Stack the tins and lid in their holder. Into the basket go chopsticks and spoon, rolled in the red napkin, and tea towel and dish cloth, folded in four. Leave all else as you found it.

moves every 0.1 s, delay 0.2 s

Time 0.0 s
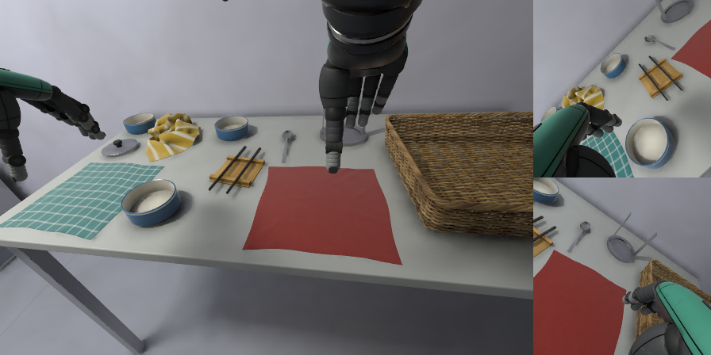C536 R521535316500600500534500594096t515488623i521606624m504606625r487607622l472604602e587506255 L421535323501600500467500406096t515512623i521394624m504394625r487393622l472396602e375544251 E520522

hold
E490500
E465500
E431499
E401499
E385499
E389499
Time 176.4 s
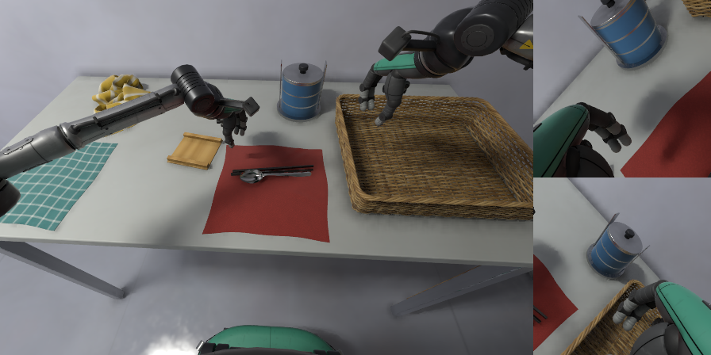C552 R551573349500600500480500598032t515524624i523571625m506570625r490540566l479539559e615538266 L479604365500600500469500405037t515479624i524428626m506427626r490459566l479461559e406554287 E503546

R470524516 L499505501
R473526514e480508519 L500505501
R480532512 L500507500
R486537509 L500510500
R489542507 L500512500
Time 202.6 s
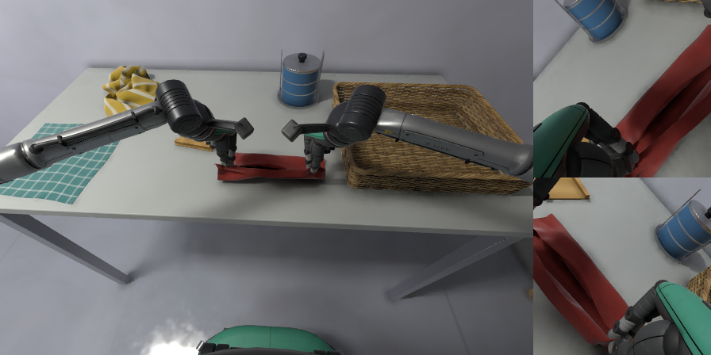C552 R528602342503599487480513597000t514538625i522549625m506547626r490543556l478542551e601550277 L476603345496599488469487406000t516455624i525452625m507454625r490457556l478458551e399553282 E503546

R502501523495500499500 L501501522495500502500
R501504523495500499500i498487494 L501503522495499502500
R501505521495500498500 L501505520495499501500
R501505517496500499500 L501505517496500501500
R500505512498500499500i494490496 L500504513
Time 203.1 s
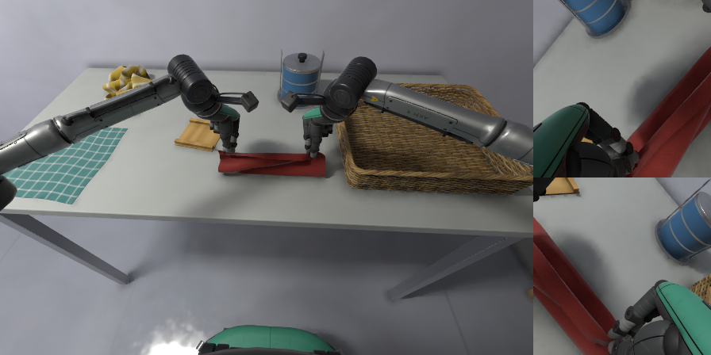C552 R529603354504597477480523595000t515538625i525548625m506548626r490543556l478542551e593549284 L476603357493597478470477408000t516455624i525452625m507454625r490457556l478458551e408553289 E503546

R500503509499500499500 L500502509499500501500
R501501505 L500501504499500501500
R500500501500500500500t503525490
Ri496488495
hold
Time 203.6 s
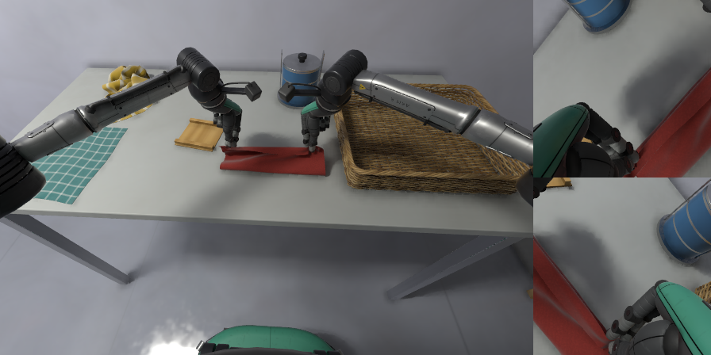C552 R529605359506596473480527594000t514538625i524548625m506548626r490543556l478542551e589549286 L476605362491596474470472409000t516455624i525452625m507454625r490457556l478458551e413553292 E503546

hold
hold
hold
hold
hold
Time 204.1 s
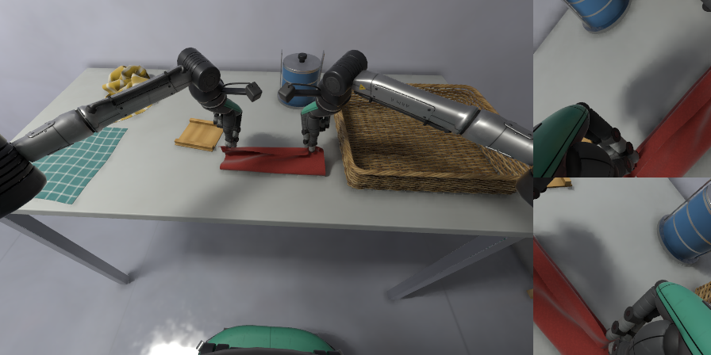C552 R529605359506596473480527594000t514538625i524548625m506548626r490543556l478542551e589549286 L476605362491596474470472409000t516455624i525452625m507454625r490457556l478458551e413553292 E503546

hold
hold
hold
hold
hold
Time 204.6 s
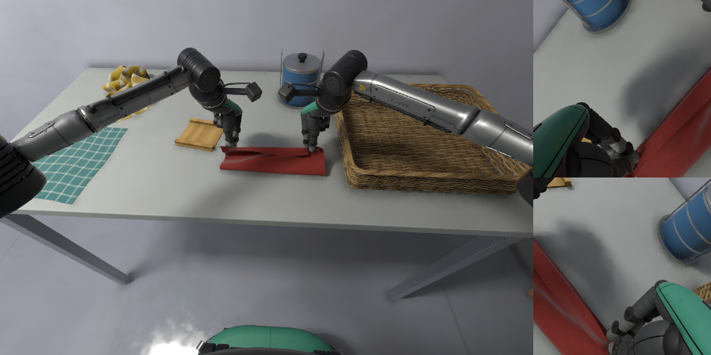C552 R529605359506596473480527594000t514538625i524548625m506548626r490543556l478542551e589549286 L476605362491596474470472409000t516455624i525452625m507454625r490457556l478458551e413553292 E503546

hold
hold
hold
hold
hold
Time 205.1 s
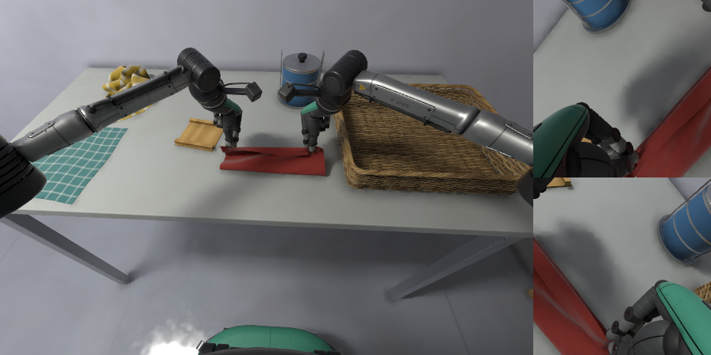C552 R529605359506596473480527594000t514538625i524548625m506548626r490543556l478542551e589549286 L476605362491596474470472409000t516455624i525452625m507454625r490457556l478458551e413553292 E503546

hold
hold
hold
hold
hold
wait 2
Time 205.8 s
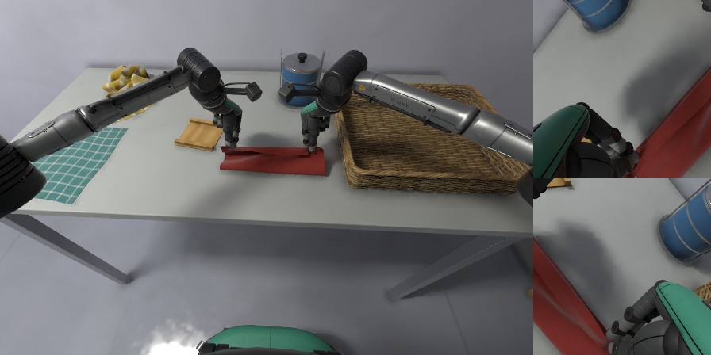C552 R529605359506596473480527594000t514538625i524548625m506548626r490543556l478542551e589549286 L476605362491596474470472409000t516455624i525452625m507454625r490457556l478458551e413553292 E503546

hold
hold
hold
hold
R501500501 L500500501
R501501504499500500500 L500501505
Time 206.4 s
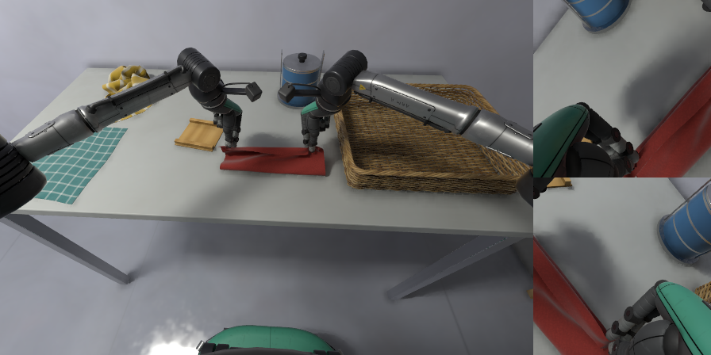C552 R529605359506596473480527594000t514538625i524548625m506548626r490543556l478542551e589549286 L476605362491596474470472409000t516455624i525452625m507454625r490457556l478458551e413553292 E503546

R500503508 L501503509499500500500
R501506513499500500500 L501505513
R501508516498500500500 L502507517498500501500
R501510518497500499500 L502509519498500501500
R500511517498500499500 L502511518498500501500
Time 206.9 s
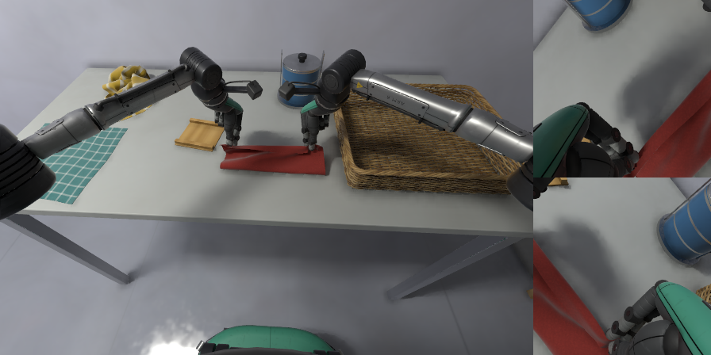C552 R529607363506596472480529594000t514538625i524548625m506548626r490543556l478542551e584549288 L477607366491596472470471409000t516455624i525452625m507454625r490457556l478458551e418553294 E503546

R500511514498500499500 L501511515498500501500
R501510511 L501510512498500501500
R501508508499500500500 L501507508
R501506505 L501505506
R500503503
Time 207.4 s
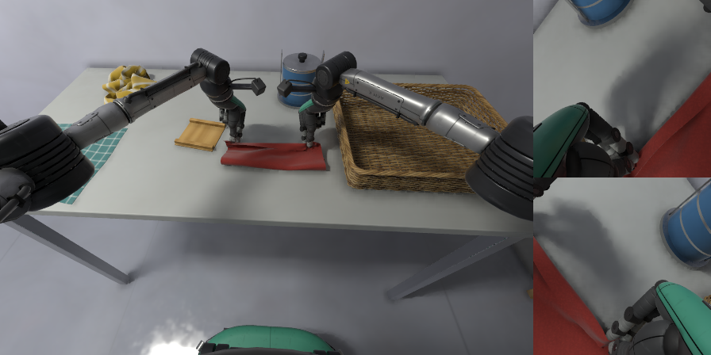C552 R530613370507594467480534592000t514538625i524548625m506548626r490543556l478542551e574550292 L478612374490594467471466411000t516455624i525452625m507454625r490457556l478458551e429553297 E503546

L500501501
hold
hold
hold
hold
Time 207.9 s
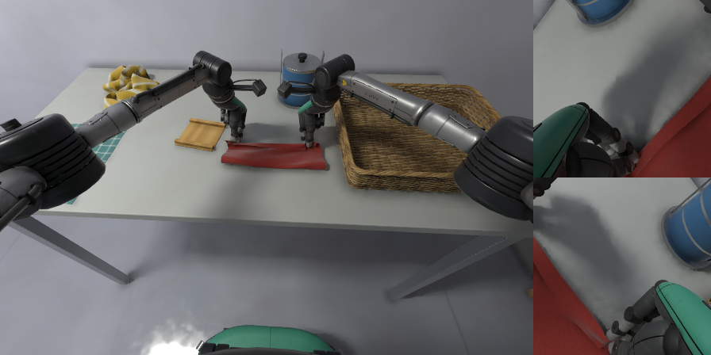C552 R530614372507594467480534592000t514538625i524548625m506548626r490543556l478542551e573550292 L478613376490594468471466411000t516455624i525452625m507454625r490457556l478458551e430553298 E503546

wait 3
R500499501501500500500t503523491i497490496m499490494 L500499501t501482492i496509496m498507495
R499499503502500500500t502510495i499501499m500502497r500500503l501499503 L500499503502500500500t500495497i498500499m500496499r500501502l500500502
R499499505503500501500t501492498i500516501m501517499r500499504 L501498505503500499500t500514500i500484501m501482501r500501505l501503505
R500498505504500501500t501483500i499523501m501522501r500498508l501498507 L501498505504500498500t501520502i500481501m501474503r500502505l501502506
R500498506505500501500t500480501i499523499m501521501r500499504l500499504 L501498506505500498500t499522502i500482500m501480502l500501504
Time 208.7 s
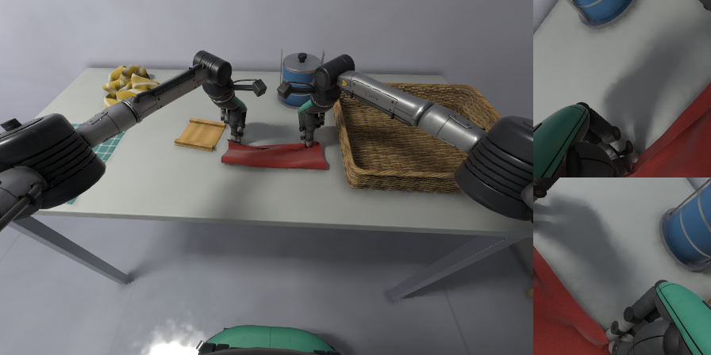C552 R530614373506595469480531593000t515539623i524551626m505553624r490542558l479541553e573550292 L478613377490595470471469410000t516455623i524447625m506449624r490458558l478459553e430553298 E503546

R500498506505500501500t500488501i499513499m501511500 L501498506505500499500t499514501i499489500m500489500r500500502l500500502
R500498506505500501500t500496500r500500502l500500502 L501498506505500499500r500500502l500500502
R500498506505500501500r500499503 L501498506504500498500
R499497507505500501500 L501497506504500498500r500500502l501500502e496497500
R499496507505500501500m500499500l500500501 L501496506505500499500r500500502
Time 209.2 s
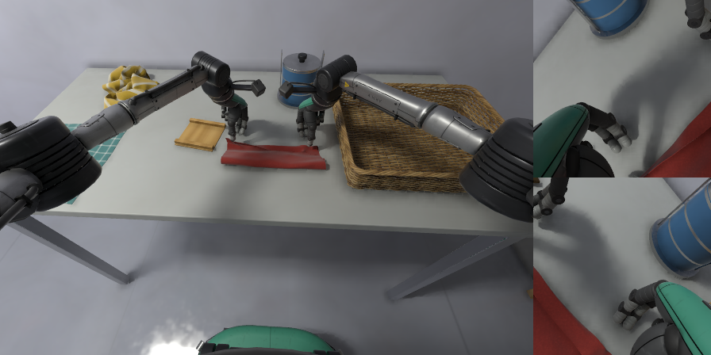C552 R530613377505597478480523595037t515521624i523573625m507573625r490541564l479539558e575550291 L478612381493597478470477407035t515478625i524429626m506428626r490459563l478461558e429553297 E503546

R499495507505500501500r500500501 L501495506505500499500
R500495506505500501500 L501495505505500498500r500501501
R500494504505500501500i500499500 L500494503505500498500r500501501
R499492501505500501500 L498492500505500498500
R498489499505500501500 L497490499505500498500
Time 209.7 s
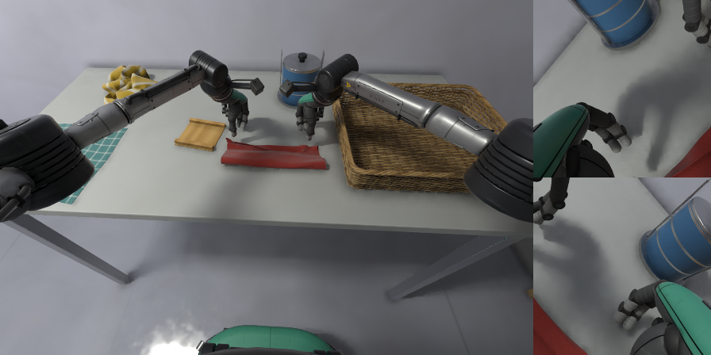C552 R529611380503599487479514597036t515521624i523572625m507572625r490540566l478539559e576550291 L479610384496599487469486406035t515478625i524428626m506428626r490459565l479461559e426553297 E503546

R499487498505500501500 L496488499505500499500
R499486498505500502500 L496487499504500499500
R499486498504500502500 L495487498504500498500
R499487499504500501500 L496488498504500498500
R499488499503500500500 L495489498504500499500
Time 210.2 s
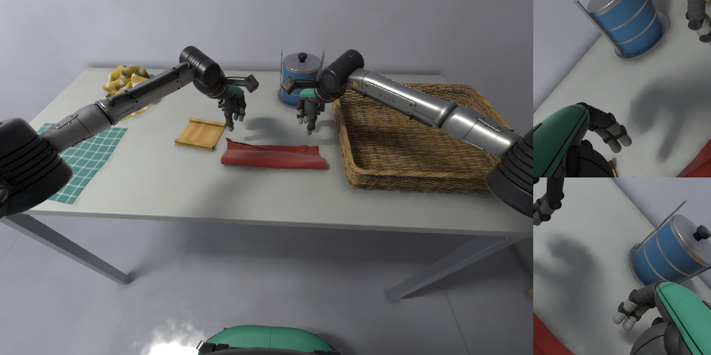C552 R528604380501600496479504598036t515521624i523572625m507572625r490540566l478539559e582549289 L477604383499600496469495405035t515478625i524428626m506428626r490460566l479461559e419552294 E503546

R498491499502500500500 L496491498
R499494499502500501500 L498494498501500499500
R500497499
L500499500
hold
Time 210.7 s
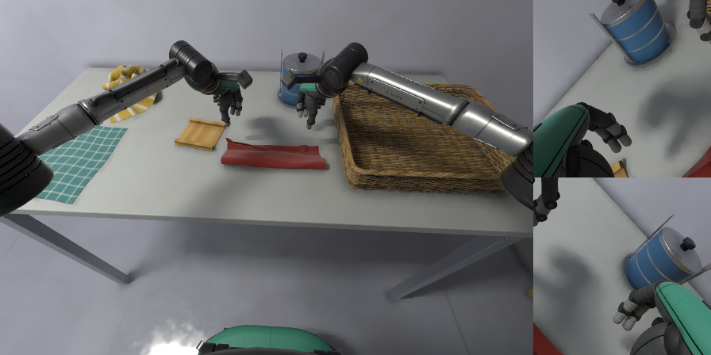C552 R528600380500600500479500598036t515521624i523572625m507572625r490540566l478539559e585548288 L476600383500600500469500405035t515478625i524428626m506428626r490460566l479461559e415552293 E503546

hold
hold
hold
hold
R496500496500501500500t500496500i500505500m500505500 L491497497
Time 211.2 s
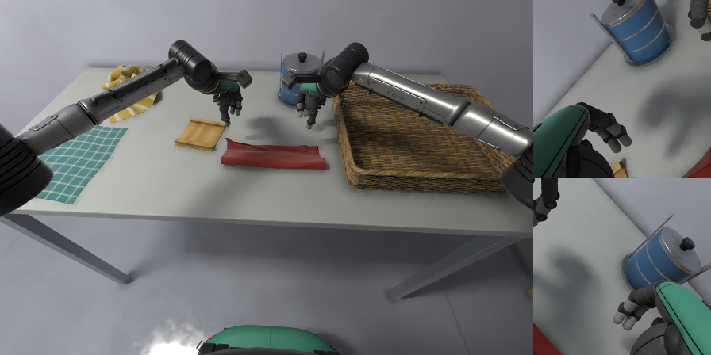C552 R528600380500600500479500598036t515521624i523572625m507572625r490540566l478539559e585548288 L476600383500600500469500405035t515478625i524428626m506428626r490460566l479461559e415552293 E503546

R492500492500503500500t500490500i500511500m500511500 L482495494
R487500488500504500500t500489500i500512500m500512500 L473492490
R483500485500505500500 L468490487
R481501483500505500500 L465488485e469492482
R482502483500506500500 L464489483e470491481
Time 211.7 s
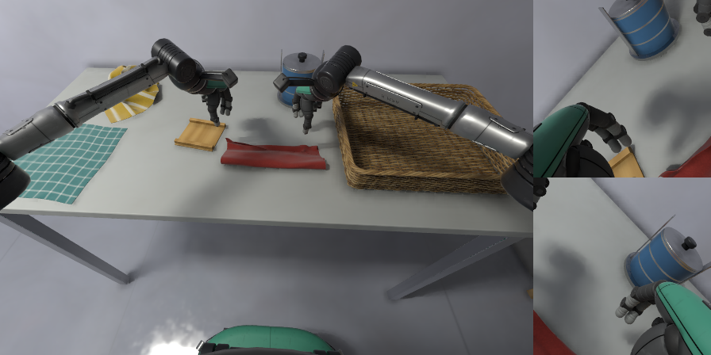C552 R523600375500600500485500599058t515511625i523584625m507584625r490540566l478539559e585548288 L465597379500600500469500405035t515478625i524428626m506428626r490460566l479461559e406551288 E503546

R482502483500506500500 L465489482e471492478
R482502483500506499500 L466490480e473492477
R483505483499505499500 L469491476
R484507484499505500500 L471492473
R485509484500505500500 L472492471
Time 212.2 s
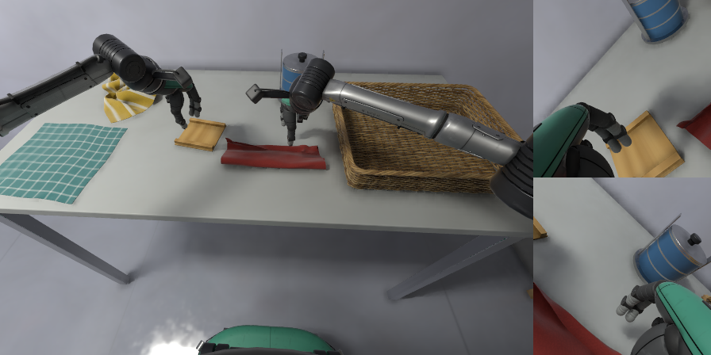C552 R513602367500600500495500600060t515509624i523584625m507585625r490540566l478539559e582550289 L447591369500600500469500405035t515478625i523428626m506428626r490460566l479461559e390546276 E503546

R485509484500505500500 L473492470
R486509486500504500500 L477493472
R489508489500503500500 L481495475
R492506491500503500500 L486496481
R495504493 L490497487
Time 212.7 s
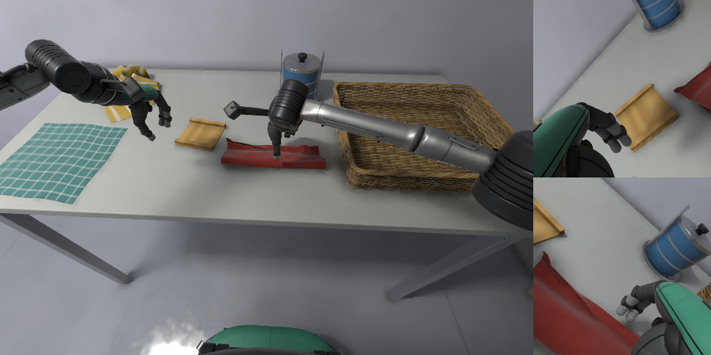C552 R506607359500600500503500600060t515509624i523584625m507585625r490540566l478539559e578553289 L434588354500600501469501405035t515478625i523428626m506428626r490460566l479461559e379541260 E503546

L495499493
R499501499
hold
hold
R500502500
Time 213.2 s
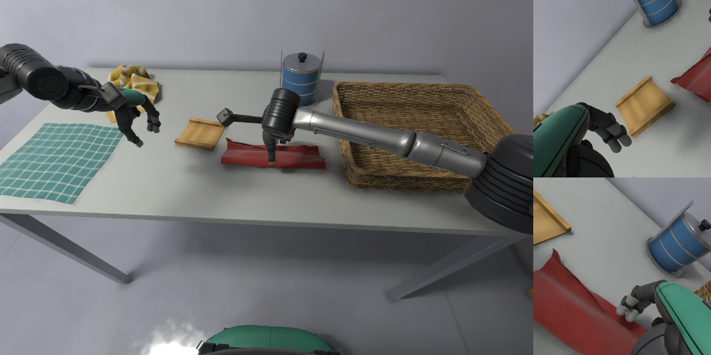C552 R504608357500600500505500600060t515509624i523584625m507585625r490540566l478539559e577554289 L431587350500600500469500405035t515478625i523428626m506428626r490460566l479461559e377539256 E503546

R500506500
R500510500501500500500
R500512500
R500514499501500500500
R500514499501500500500
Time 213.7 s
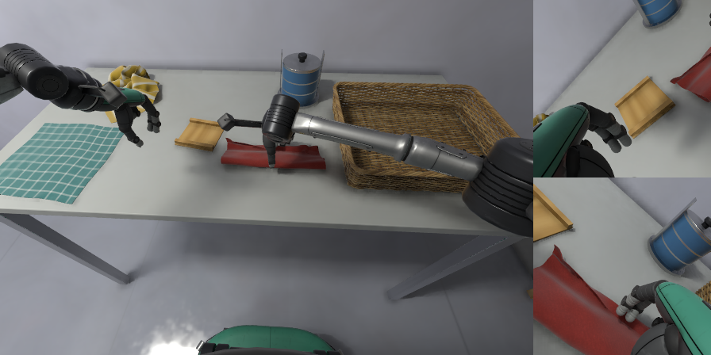C552 R504612357500600501505499600060t515509624i523584625m507585625r490540566l478539559e577556289 L431587350500600500469500405035t515478625i523428626m506428626r490460566l479461559e377539256 E503546

R500510500
R500506500501500500500
hold
hold
hold
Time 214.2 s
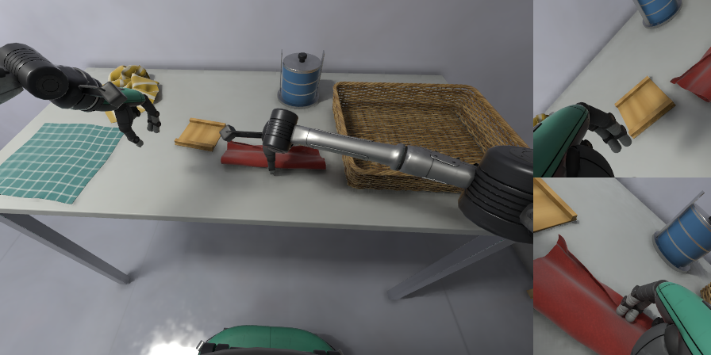C552 R504616357500600503505497600060t515509624i523584625m507585625r490540566l478539559e576557288 L431587350500600500469500405035t515478625i523428626m506428626r490460566l479461559e377539256 E503546

Rt500502500i500498500m500498500
R500500501t500506500i500495500m500495500
R501500502
Ri500495500m500495500
R500500502t500504500i500495500m500495500
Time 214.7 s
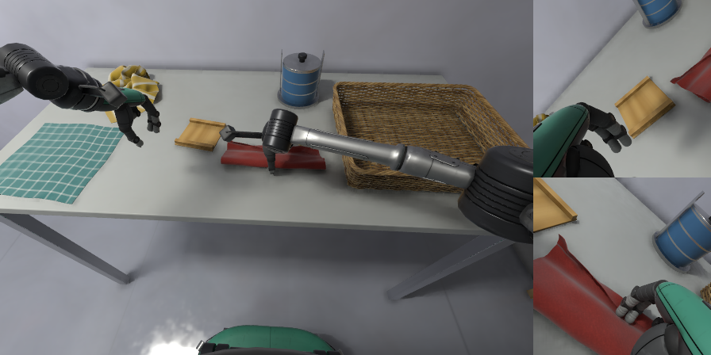C552 R504616358500600503505497600053t515513624i523580625m507581625r490540566l478539559e576557288 L431587350500600500469500405035t515478625i523428626m506428626r490460566l479461559e377539256 E503546

Rt500504500i500495500m500495500
R500500502t500504500i500496500m500495500
Rt500504500i500496500m500495500
R500501502t500504500i500496500m500495500
Rt500505500i500496500m500495500
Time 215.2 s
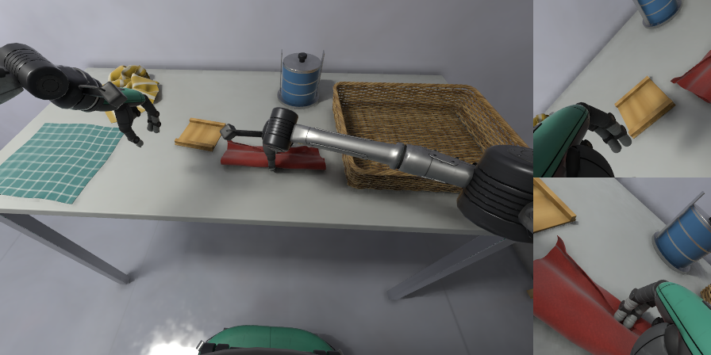C552 R504616359500600503505497600041t515517625i523574625m507573625r490540566l478539559e576557289 L431587350500600500469500405035t515478625i523428626m506428626r490460566l479461559e377539256 E503546

R501501502t500505500i500496500m500495500
Rt500505500i500496500m500495500
R501501502t500506500i500496500m500495500
Rt500506500i500496500m500495500
R500501502t500507499i500496500m500495500
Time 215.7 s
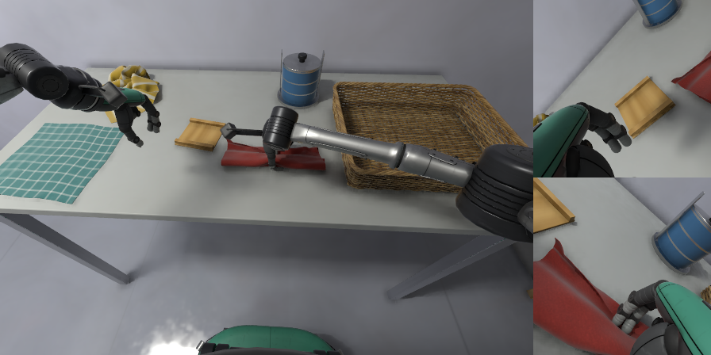C552 R504616359500600503505497600030t515521625i523567625m507566625r490540566l478539559e575557289 L431587350500600500469500405035t515478625i523428626m506428626r490460566l479461559e377539256 E503546

Rt500507499i500496500m500495500
R501501501t500507500i500496500m500495500
R501500501i500495500m500494500
Rt500505500i500495500m499494500
Rt500507499i500495500m499494499
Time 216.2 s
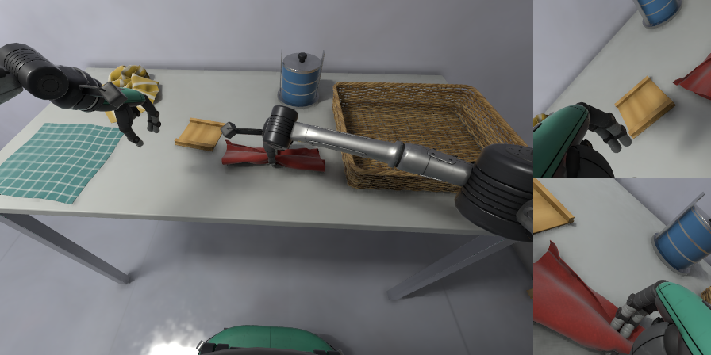C552 R504616360500600503505497600017t515529625i523561625m507559626r490540566l478539559e575557289 L431587350500600500469500405035t515478625i523428626m506428626r490460566l479461559e377539256 E503546

R500501500t500507499i500495500m500494499
Ri500495500m500494499
Rt500502500i500494500m500499500
Rt500503499i500497499m500498499
Rt501510498i499495498m499495498r500500499l501500499
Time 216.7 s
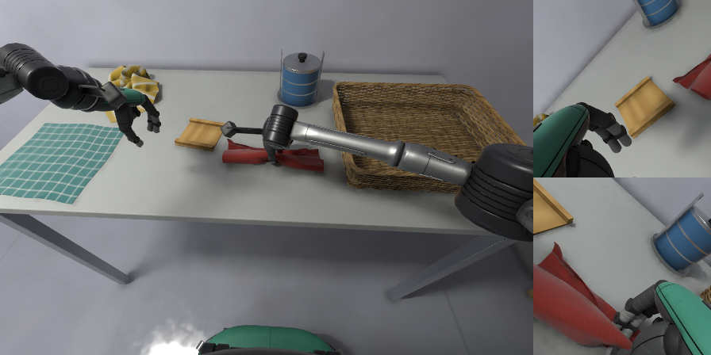C552 R504616360500600503505497600008t515532625i524556626m506554626r490540566l478539559e575557289 L431587350500600500469500405035t515478625i523428626m506428626r490460566l479461559e377539256 E503546

Rt501512497i499495498r500500497l501500498
Rl500500497
Rm500495498r500500497
R501504500r500501498
R501502500r500501498l500500499
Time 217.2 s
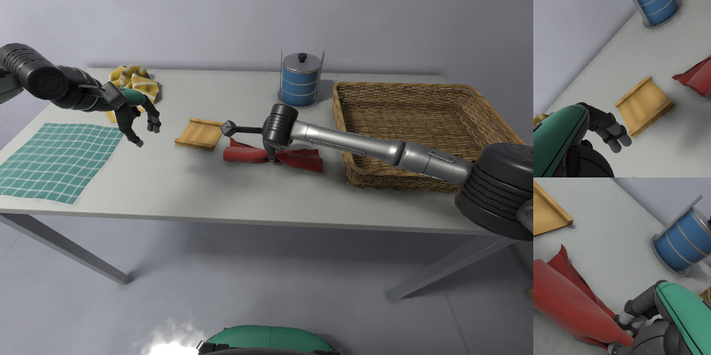C551 R504616361500600503505497600000t515537624i524552625m506552626r490540563l478540557e575557289 L431587351500600500469500405035t515478625i523428626m506428626r490460566l479461559e377539257 E503546

R501499500
R501495500
R500491500t501508498i499497499m500495498r500500499l501501499
R500489500t501509497i499496498
R500488500t501510497m499494497r500501498l500501498
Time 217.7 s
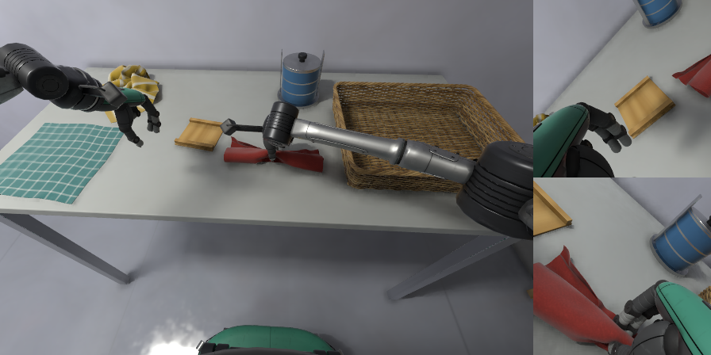C552 R505614360500600503505497600000t515538624i523552625m506551625r490541561l478540556e575556289 L431587350500600500469500405035t515478625i523428626m506428626r490460566l479461559e377539256 E503546

R500487500t501511496i499495498e501499500
R500488500t501512496m499493497r500501498l500500498
R500490499t501512496i499494498
R500491500t501513495m500492496r499501498l500501499
R500494500t501515495i498493498l500501499
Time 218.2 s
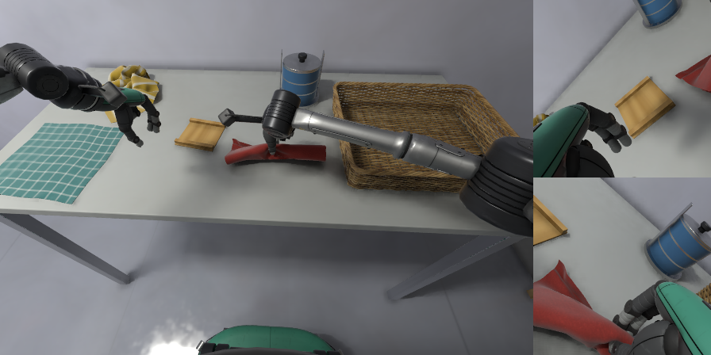C552 R505608360500600503505497600000t515539624i524552625m506551625r490542559l478541553e576555289 L431587350500600500469500405035t515478625i523428626m506428626r490460566l479461559e377539256 E503546

R500496500i498493497r500501498l500501499
Rl500500499
Rt501516494i498492497m498491495
hold
hold
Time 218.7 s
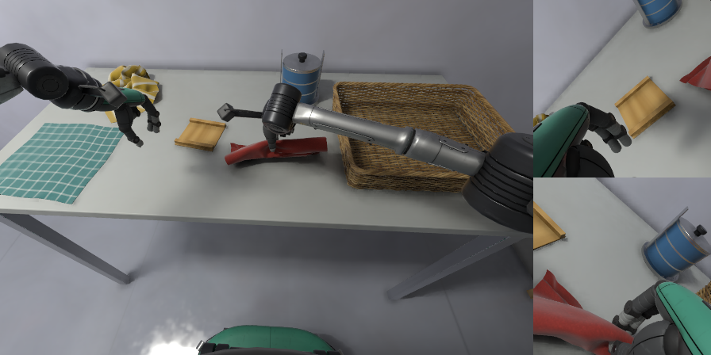C552 R505606360500600503505497600000t516539624i524551625m507551625r490543556l478542551e576554290 L431587350500600500469500405035t515478625i523428626m506428626r490460566l479461559e377539256 E503546

hold
hold
hold
hold
R500499500500500502500
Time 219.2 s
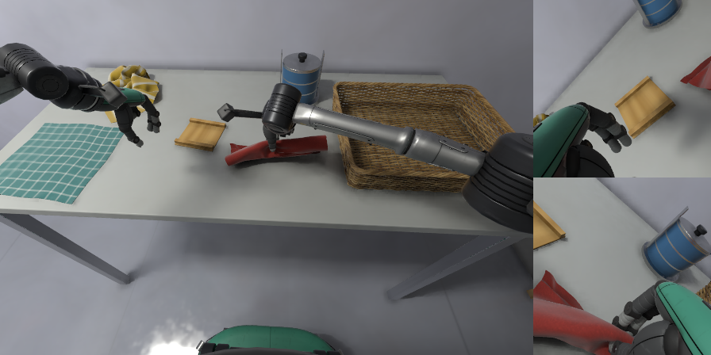C552 R505606360500600503505497600000t515539624i524551625m506551625r490543556l478541551e576554290 L431587350500600500469500405035t515478625i523428626m506428626r490460566l479461559e377539256 E503546

R501498501500500504500
R502498503499500506500
R502498504499500508500
R502498505500500509500
R501498506500500509500
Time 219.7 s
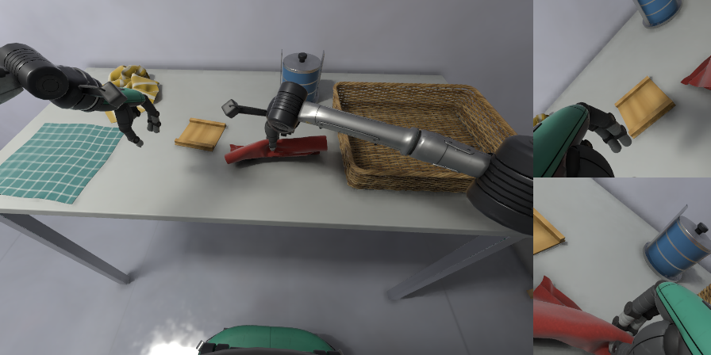C552 R505606361492600502505499600000t515539624i524551625m506551625r490543556l478541551e579555289 L431587350500600500469500405035t515478625i523428626m506428626r490460566l479461559e377539256 E503546

R502499509499500509500
R502499511499500508500
R502500515500500506500
R502500517501500505500
R501500515
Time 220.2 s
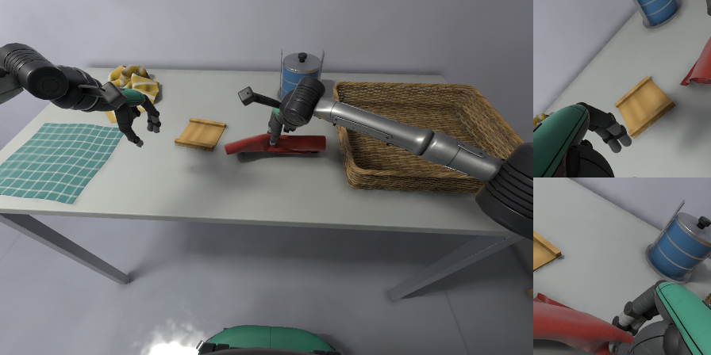C552 R505606367478597501505500600000t515539624i524551625m506551625r490543556l478541551e581556287 L431587350500600500469500405035t515478625i523428626m506428626r490460566l479461559e377539256 E503546

R501500511500500502500
hold
hold
hold
R500500500
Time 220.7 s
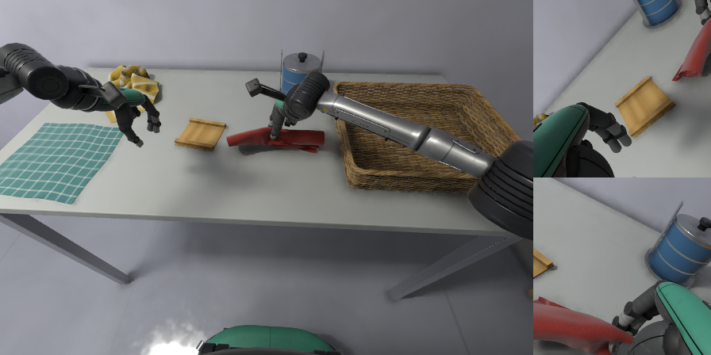C552 R505606372474597501505500600000t515539624i524551625m506551625r490543556l478541551e579556288 L431587350500600500469500405035t515478625i523428626m506428626r490460566l479461559e377539256 E503546

hold
hold
hold
R500494499
R501488498
R502482498500500501500
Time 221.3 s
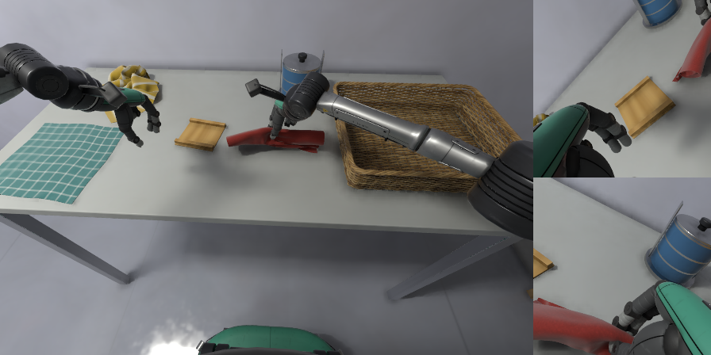C552 R505605372474597501505500600000t515539624i524551625m506551625r490543556l478541551e579555288 L431587350500600500469500405035t515478625i523428626m506428626r490460566l479461559e377539256 E503546

R502479498
R502476498
R501475497500500501500
R501478498
R501482498
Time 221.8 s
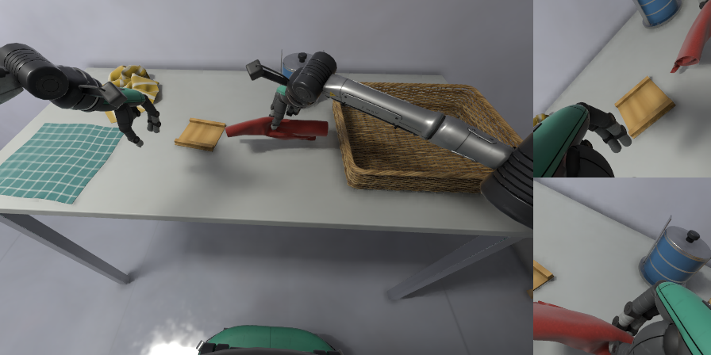C552 R506594371473596502506500600000t515539624i524551625m506551625r490543556l478541551e582551288 L431587350500600500469500405035t515478625i523428626m506428626r490460566l479461559e377539256 E503546

R501486499
R501490499
R501494499
hold
hold
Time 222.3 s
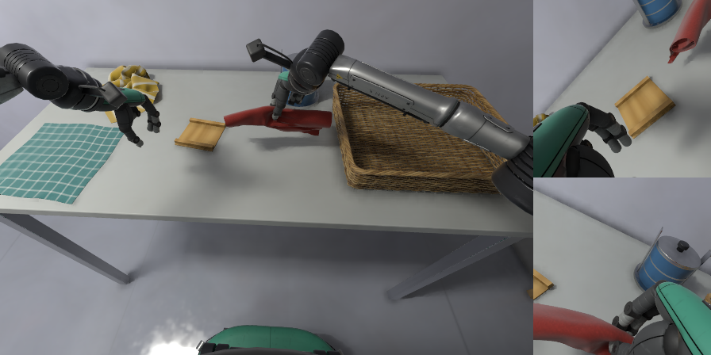C552 R507588370473596502506500600000t515539624i524551625m506551625r490543556l478541551e583549289 L431587350500600500469500405035t515478625i523428626m506428626r490460566l479461559e377539256 E503546

hold
hold
hold
hold
hold
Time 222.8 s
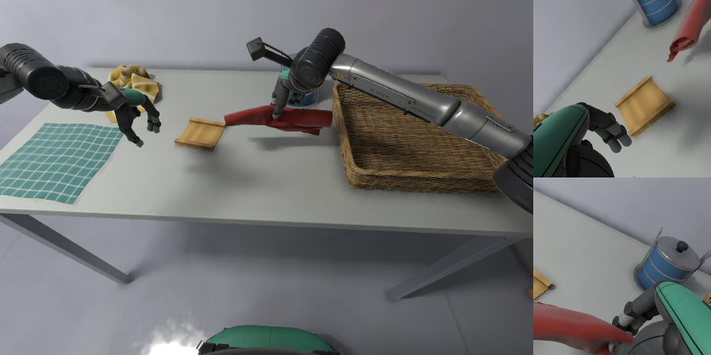C552 R507587370473596502506500600000t515539624i524551625m506551625r490543556l478541551e583549289 L431587350500600500469500405035t515478625i523428626m506428626r490460566l479461559e377539256 E503546

hold
hold
R502491498
R504481495
R507472493
R509467492
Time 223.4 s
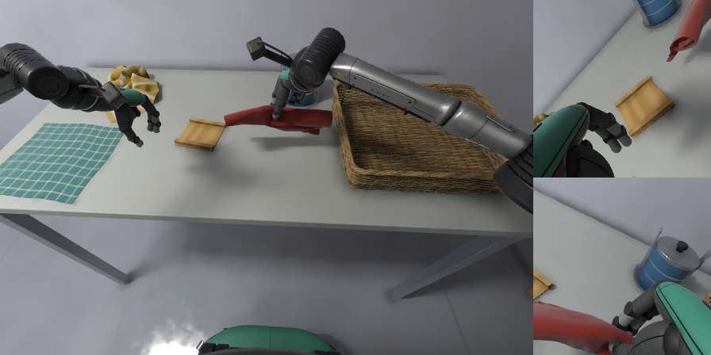C552 R507585369473596502506500600000t515539624i524551625m506551625r490543556l478541551e584547289 L431587350500600500469500405035t515478625i523428626m506428626r490460566l479461559e377539256 E503546

R511466491
R513471490
R518482489
R524492488
R528498487
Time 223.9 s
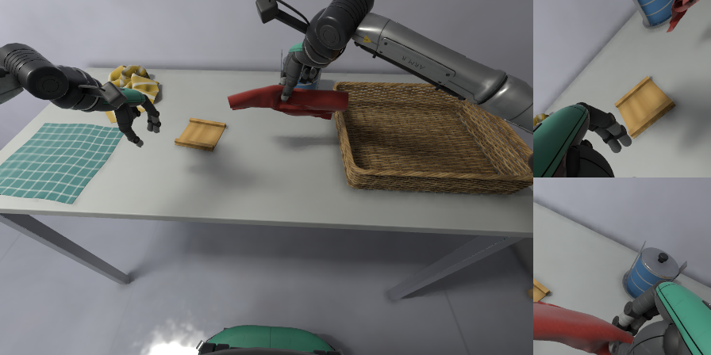C552 R513569365473596502506499600000t515539624i524551625m506551625r490543556l478541551e591542286 L431587350500600500469500405035t515478625i523428626m506428626r490460566l479461559e377539256 E503546

R529499486
R531500486
R532500486
R533500486
R535499486
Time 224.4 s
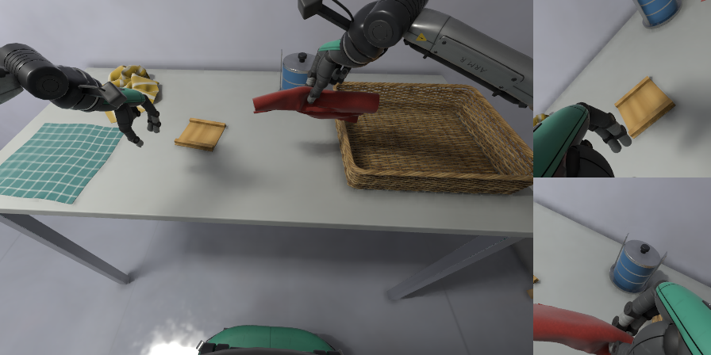C552 R528569358473596502506499600000t515539624i524551625m506551625r490543556l478541551e605542276 L431587350500600500469500405035t515478625i523428626m506428626r490460566l479461559e377539256 E503546

R537499485
R538500485
R539500485
R539499485
R536499487
